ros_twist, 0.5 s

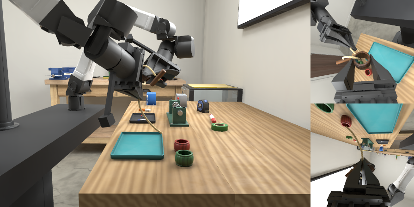R 366 -54 163, 36 85 -39, -92 38 -3, 3. L 360 42 208, -20 -76 -62, -53 61 -58, 45. Camera 440 -658 242, -6 99 -16, 100 6 1

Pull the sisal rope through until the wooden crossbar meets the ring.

right_twist: {linear: {x: -0.006, y: -0.054, z: -0.043}, angular: {x: -0.33, y: 0.07, z: 0.19}}
right_gripper: {position: 0.000}
left_twist: {linear: {x: -0.008, y: 0.020, z: -0.083}, angular: {x: 0.03, y: -0.94, z: -0.72}}
left_gripper: {position: 0.041}
